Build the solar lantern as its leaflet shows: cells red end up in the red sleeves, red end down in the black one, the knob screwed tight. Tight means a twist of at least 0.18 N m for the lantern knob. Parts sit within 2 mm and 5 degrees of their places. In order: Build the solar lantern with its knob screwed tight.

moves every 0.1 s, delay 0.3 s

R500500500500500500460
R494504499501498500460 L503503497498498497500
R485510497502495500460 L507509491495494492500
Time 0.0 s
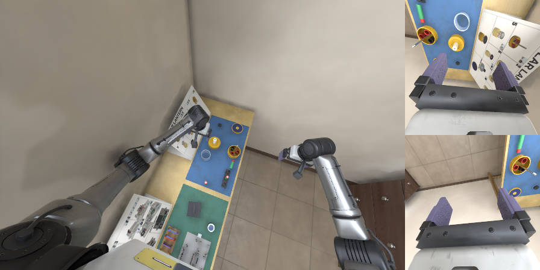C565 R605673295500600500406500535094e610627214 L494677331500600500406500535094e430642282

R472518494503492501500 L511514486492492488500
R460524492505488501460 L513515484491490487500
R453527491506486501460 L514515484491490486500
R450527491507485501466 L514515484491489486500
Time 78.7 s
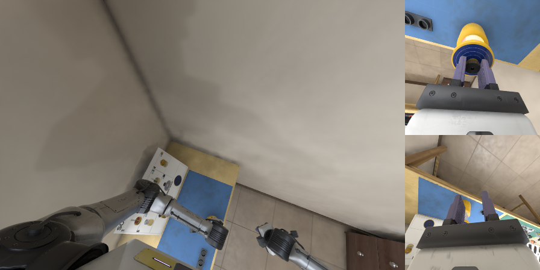C565 R568701216499600500534500406036e623612173 L514714221500600500545500589027e444652261

L500502500500559499500
L501502500500559500500
L501502500500558500500
L500502500500558499500
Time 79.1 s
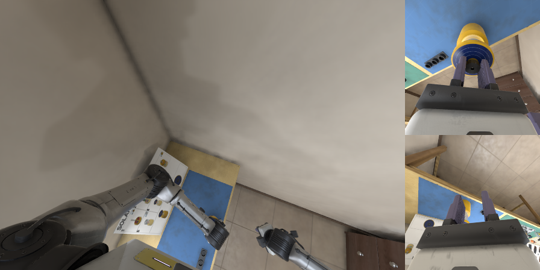C565 R568702216499600500534500406036e623612173 L513714221500600500593500538027e452646271

L500503501500559499500e524482511
L501502501500559499500e513491505
L500502501500558499500e504498501
L500502500500558499500e501501499
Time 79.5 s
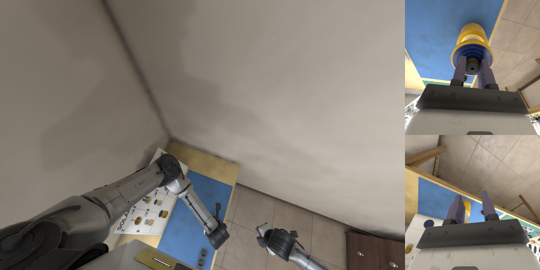C565 R568702216499600500534500406036e623612173 L513714221500600499590500457027e464637279

L501502500500559499500e500500499
L501502500500559499500e501500499
L501502500500558499500e511492503
L501502500500554499514
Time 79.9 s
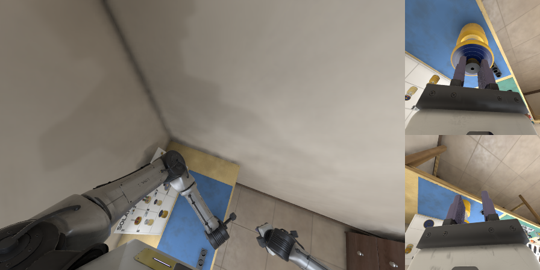C565 R568701216499600500534500406036e623612173 L513714221500600500519500402027e468634280

L501501501500535499510
L501500501500514500500
L500500500500503500500
hold
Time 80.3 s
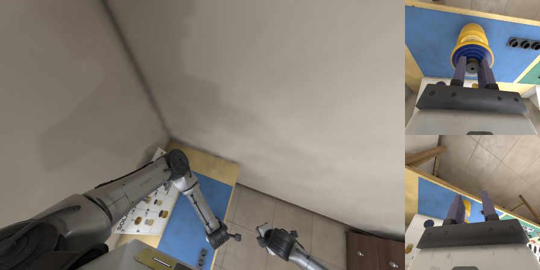C565 R568702216499600500534500406036e623612173 L513714221500600500445500417027e474630282

hold
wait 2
L500499500500478500500
L500498500500456500500
L499499499500445500500
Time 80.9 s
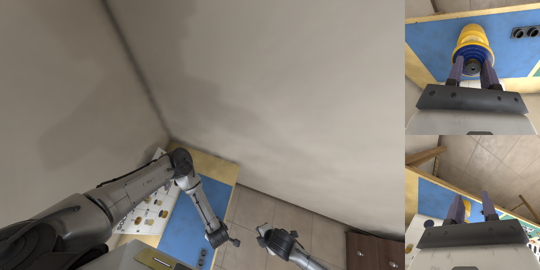C565 R568701216499600500534500406036e623612173 L514714221500600500440500420037e475629282

L500500499500445500500e466525486
L500501500500445500500
L499501500500445500500
L500500500500445500500
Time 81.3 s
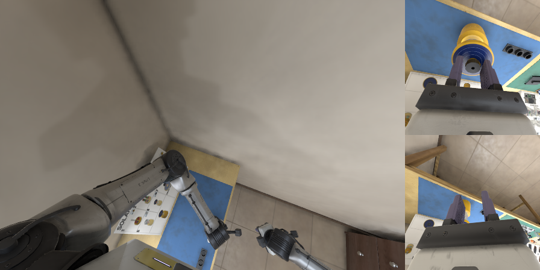C565 R568701216499600500534500406036e623612173 L514713221500600500496500400037e463638279

L500500500500445500500
L500500500501446500500
L499501500501445500500
L500501500500445500500
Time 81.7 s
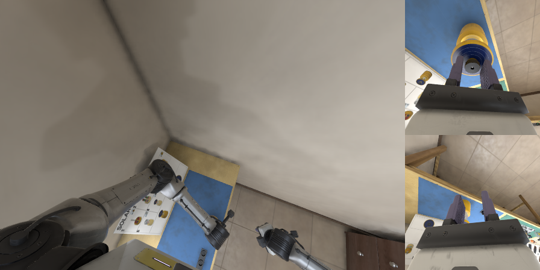C565 R568701216499600500534500406036e623612173 L514713221500600499568499427037e451647270

L500500500500445500500
L500500500500445500500
L500500499500445500500
L500500499500445500500
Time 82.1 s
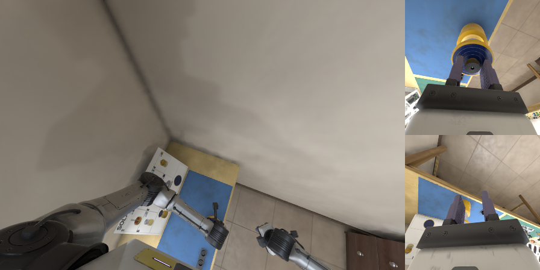C565 R568701216499600500534500406036e623612173 L514713221500600499600500497037e442653258

L500500499500445500500
L500500500500445500500
L500500500500445501500
L501500500500446501500
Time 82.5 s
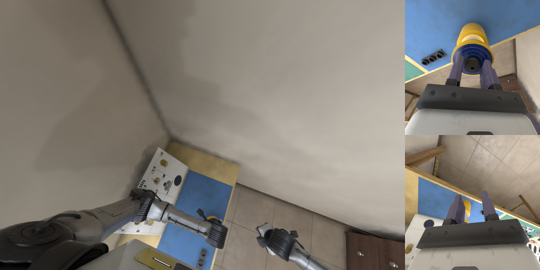C565 R568701216499600500534500406036e623612173 L514713221500600499579500562037e436656247

L501500500501446500500
L500500499501446500500
L500500499500445500500
L500500500500445500500
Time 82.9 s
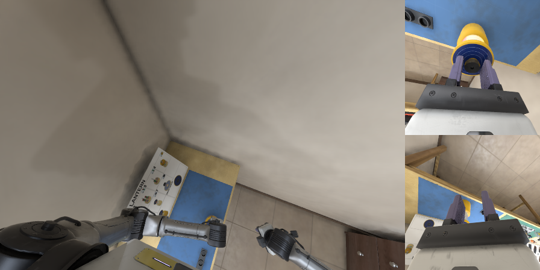C565 R568701216499600500534500406036e623612173 L514713221500600499502501600037e432658225

L500500500501449500463
L500500500501467500500
L500501500500487500500
L500501501
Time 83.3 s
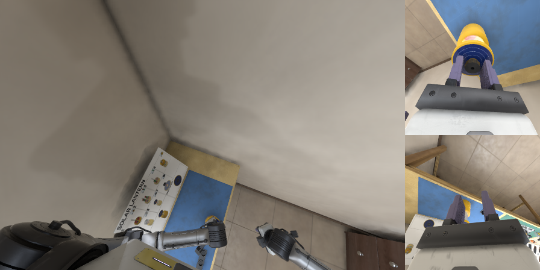C565 R568701216499600500534500406036e623612173 L513713221501600499430501572037e433656207

hold
hold
hold
hold
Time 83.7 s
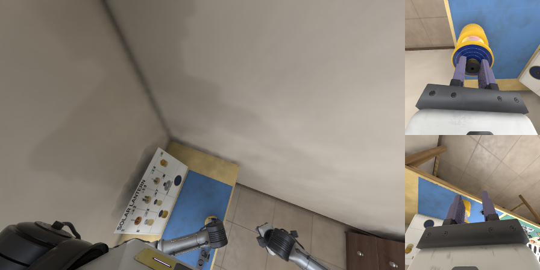C565 R568701216499600500534500406036e623612173 L513714221501600499417501556027e434655205

L501502500500522500500e497505521
L501502500500544500500
L500503501500555500500
L500504500500556500500
L501504500500556500500
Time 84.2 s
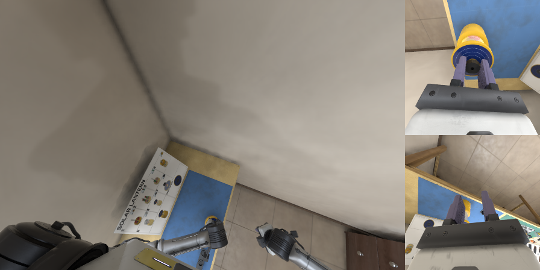C565 R568702216499600500534500406036e623612173 L514713221500600500423500564027e434656207

L501504500500555500500
L501504500500556499500
L500504500500556499500
L500504500500556499500
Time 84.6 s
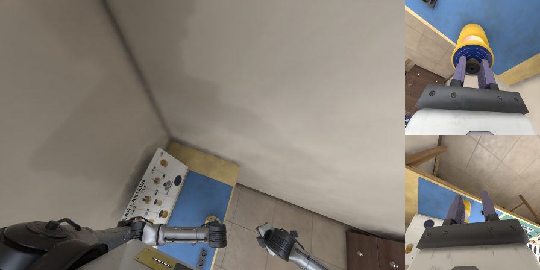C565 R568702216499600500534500406036e623612173 L514714221500600500501500600027e433658229

L501503500500556500500e512493542
L501503500500556500500
L500503500500556499500
L500503500500555499500
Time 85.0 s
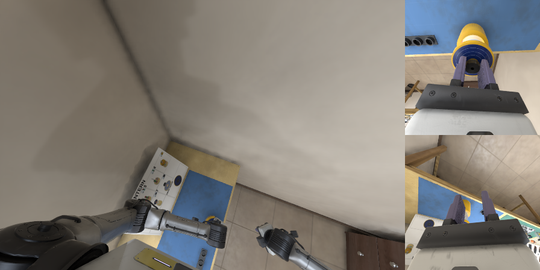C565 R568702216499600500534500406036e623612173 L514714221500600499571500570027e436657245

L501503500500555499500
L500503500501555499500
L500503500501556499500
L500503500500556500500
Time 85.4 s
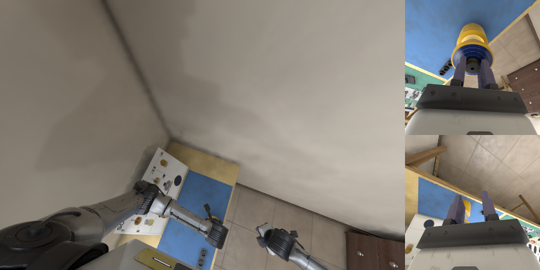C565 R568702216499600500534500406036e623612173 L514714221500600499600500509027e441653257

L500503500500556500500
L500503500500556500500
L500503500500556500500
L500503500500556500500
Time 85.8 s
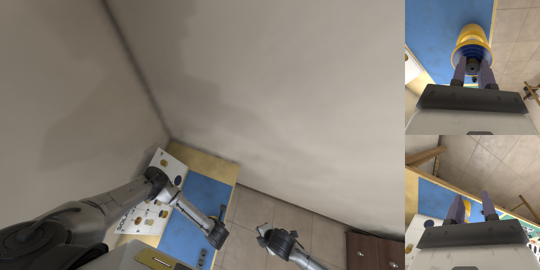C565 R568702216499600500534500406036e623612173 L514714221500600500577500436027e450647269

L500503500500556499500
L500503500500556499500
L500503501500552500514
L500502501501533500510
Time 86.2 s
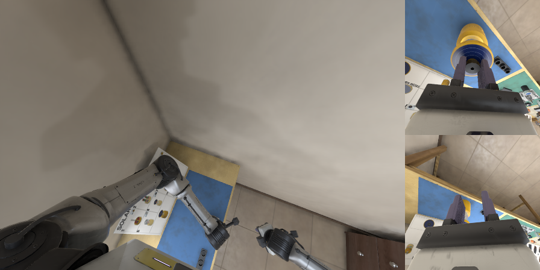C565 R568702216499600500534500406036e623612173 L514714221500600499509499400027e462639278

L500501501501513500500
hold
hold
hold
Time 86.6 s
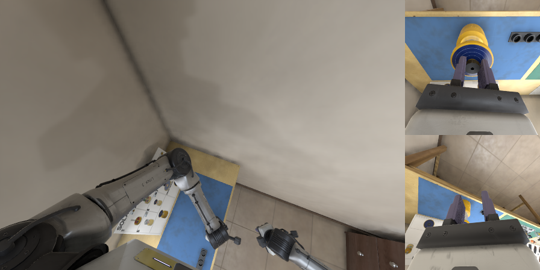C565 R568702216499600500534500406036e623612173 L514714221500600499446499416027e474630282

hold
hold
hold
L500499500500479500500
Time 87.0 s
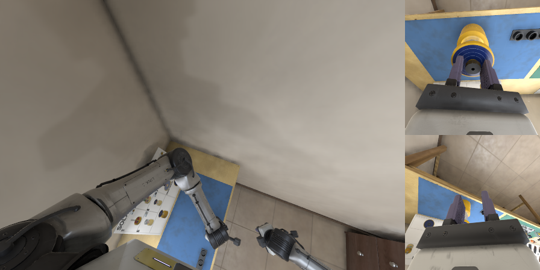C565 R568701216499600500534500406036e623612173 L514714221500600500444500417037e474630282

L500498500500457500500
L498499499500446500500
L499500500500445500500
L500501500500445500500
L500501500500445500500
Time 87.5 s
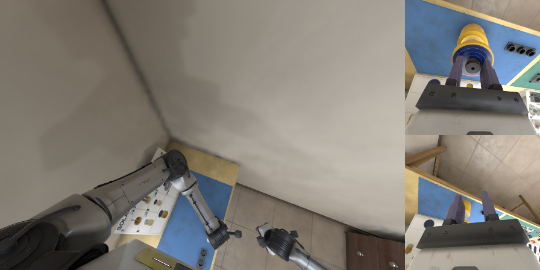C565 R568701216499600500534500406036e623612173 L514713221500600500479500402037e469633281

L500501500500445500500e469522476
L499500500500445500500
L499500500500446500500
L500500500501446500500
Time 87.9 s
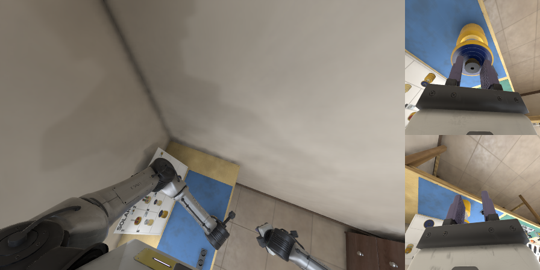C565 R568701216499600500534500406036e623612173 L514714221500600499555499417037e457643275

L501501500501446500500
L500501499500445500500
L500500500500445500500
L500500500500446500500
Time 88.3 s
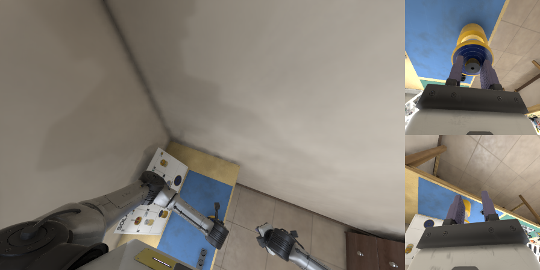C565 R568702216499600500534500406036e623612173 L514714221500600500598500480037e445650264

L500500499500446500500
L500500499500446500500
L500500500500445500500
L501500500500445500500
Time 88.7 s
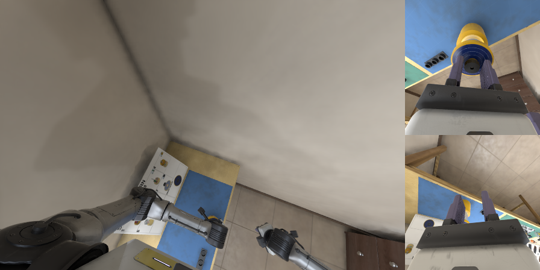C565 R568702216499600500534500406036e623612173 L514714221500600499578500563037e436657246

L500500499500445501500
L500500499501446501500
L500500500501446500500
L500500500500446500500
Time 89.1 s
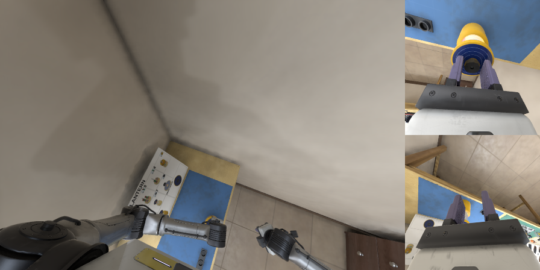C565 R568702216499600500534500406036e623612173 L514714221501600499519501598037e433658234

L500500500500446500500e504495461
L501500499500449500463
L501501500501467500500
hold
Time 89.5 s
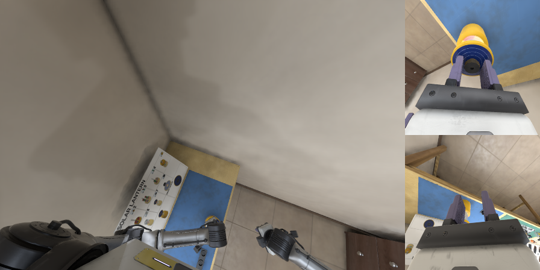C565 R568702216499600500534500406036e623612173 L513714221500600499436501577037e433657212

hold
L500500500500500500500
hold
hold
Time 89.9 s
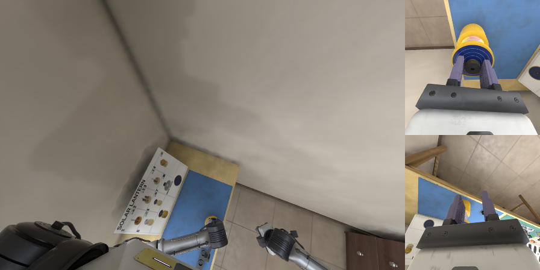C565 R568702216499600500534500406036e623612173 L514714221500600500417500555027e434656206

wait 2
L500501500500522500500
L500501500500544500500
L500502500499555500500
L500503500500555500500e497506545
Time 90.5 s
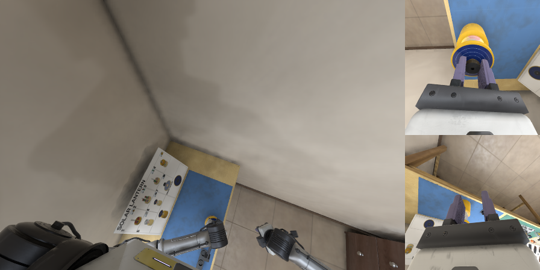C565 R568702216499600500534500406036e623612173 L514714221500600500417500555027e434656205

L500503500500555500500
L500503500500555500500
L500503500500555500500
L500503500500555500500
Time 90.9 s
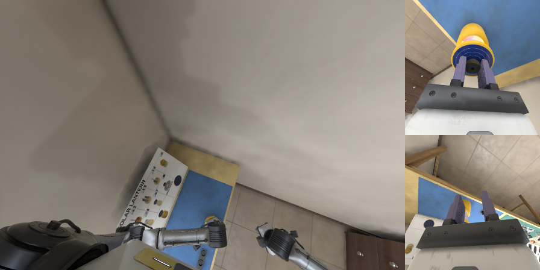C565 R568702216499600500534500406036e623613173 L514714221500600500480500598027e433658225

L500503500500556499500
L500503500500556499500
L500503500500555500500
L500503500500555500500
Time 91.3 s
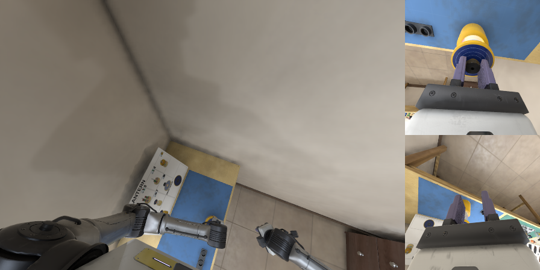C565 R568701216499600500534500406036e623612173 L514714221500600500555500584027e435657241

L500503501500556500500
L500503501500556499500
L500503501500555499500
L500502501500555499500
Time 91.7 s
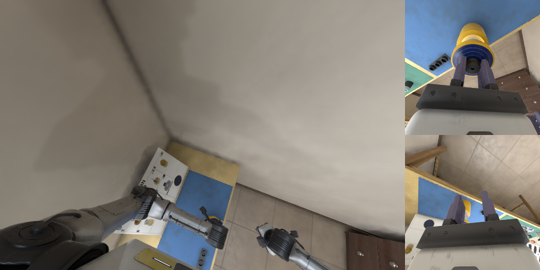C565 R568701216499600500534500406036e623612173 L514714221500600500595500530027e439655253

L500502501501555499500
L500502500501555499500
L500502501500555500500
L501502501500555500500
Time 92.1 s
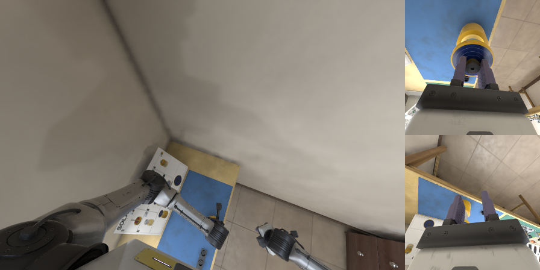C565 R568701216499600500534500406036e623612173 L514714221500600499588500453027e447649266

L501502500500556500500
L500502500500555499500
L500502500500555499500
L501502500500552499514
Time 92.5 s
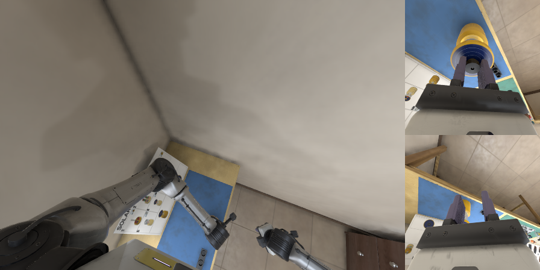C565 R568701216499600500534500406036e623612173 L513714221500600499520499402027e462639278

L501501501500534500510
hold
L500500500
hold
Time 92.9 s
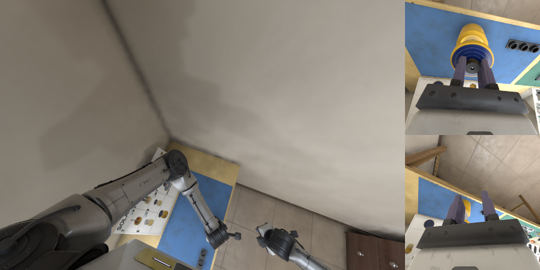C565 R568701216499600500534500406036e623612173 L513714221500600499455499411027e471632281

hold
hold
hold
hold
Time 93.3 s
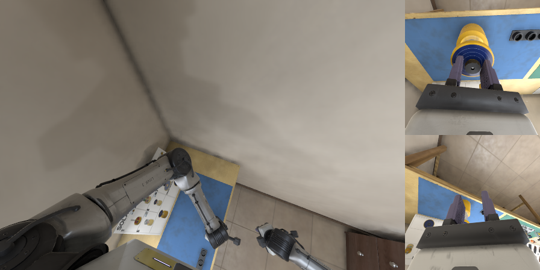C565 R568701216499600500534500406036e623612173 L513714221500600499445499417037e473630282

L500499500500479500500
L500499500500458500500
L499499500500448500500
L500500500500447500500
L500500500500447500500
L500501500501447500500
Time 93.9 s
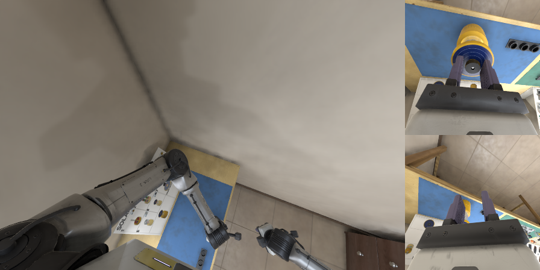C565 R568701216499600500534500406036e623612173 L514714221500600499471499404037e469634281

L500501500501447500500
L500501500500447500500
L500500500500447500500
L500500500500447500500
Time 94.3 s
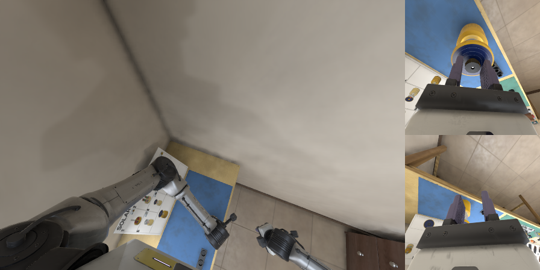C565 R568701216499600500534500406036e623612173 L514714221500600499545499411037e457642275

L500500499500447500500
L499500500500447500500
L500500500500446500500
L500501500500447500500
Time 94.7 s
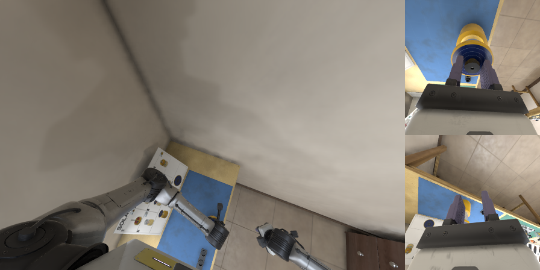C565 R568701216499600500534500406036e623612173 L514714221500600499594499467037e447650265

L500501499500447500500
L500500500500447501500
L500500500500447501500
L501500500501447500500
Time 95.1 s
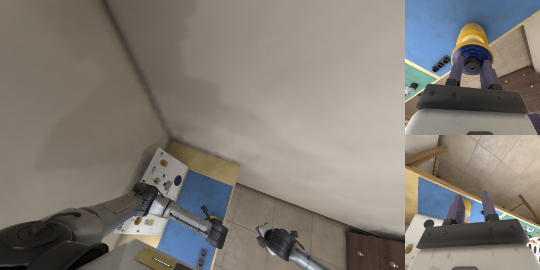C565 R568701216499600500534500406036e623612173 L514714221501600499587500550037e437656248

L500500499501447500500
L500500499500447500500
L500500500500447500500
L500500500500450500463
